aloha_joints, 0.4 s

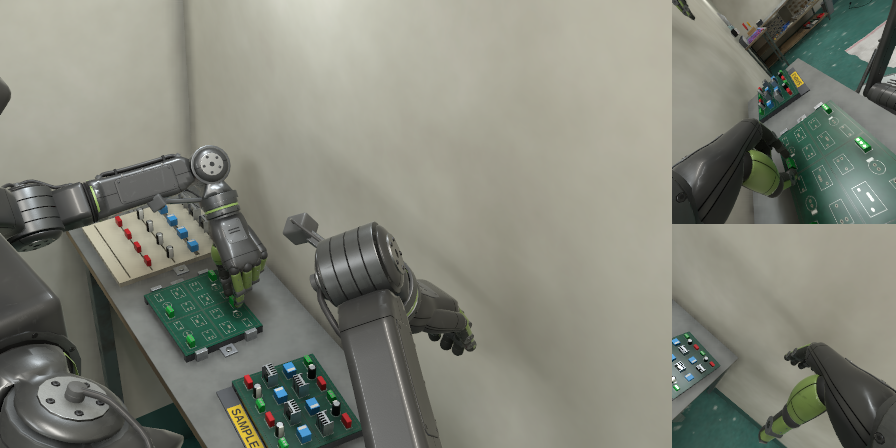R joints 65 67 -38 131 -111 98 -127, 411 -269 309, 0 0 -100, 100 0 0, 96, tips 15 -12 123, 21 106 124, 4 106 125, -13 107 122, -28 104 102. L joints 44 27 -34 65 81 -90 -83, 508 181 37, -1 -5 -100, 16 98 -5, 10, tips 17 -29 124, 17 -63 126, 7 -45 63, -10 -43 56, -22 -42 51. Torso joints 451. Base. Camera -88 -646 940, 57 57 -59, 73 -68 6
[0.774, 0.476, -0.590, 1.134, 1.422, -1.578, -1.444, 0.10, 0.017, -0.029, 0.124, 0.017, -0.063, 0.126, 0.007, -0.045, 0.063, -0.010, -0.043, 0.056, -0.022, -0.042, 0.051, 1.135, 1.161, -0.668, 2.293, -1.932, 1.703, -2.217, 1.00, 0.015, -0.012, 0.123, 0.021, 0.106, 0.124, 0.004, 0.106, 0.125, -0.013, 0.107, 0.122, -0.028, 0.104, 0.102, 0.451, 0.000, 0.000, 0.000]

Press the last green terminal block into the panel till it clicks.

[0.791, 0.504, -0.592, 1.175, 1.411, -1.605, -1.413, 0.09, 0.016, -0.030, 0.124, 0.016, -0.064, 0.126, 0.006, -0.043, 0.073, -0.010, -0.041, 0.064, -0.021, -0.039, 0.058, 1.135, 1.162, -0.668, 2.294, -1.932, 1.703, -2.216, 1.00, 0.015, -0.012, 0.123, 0.021, 0.106, 0.124, 0.004, 0.106, 0.125, -0.013, 0.107, 0.122, -0.028, 0.104, 0.102, 0.451, 0.000, 0.000, 0.000]
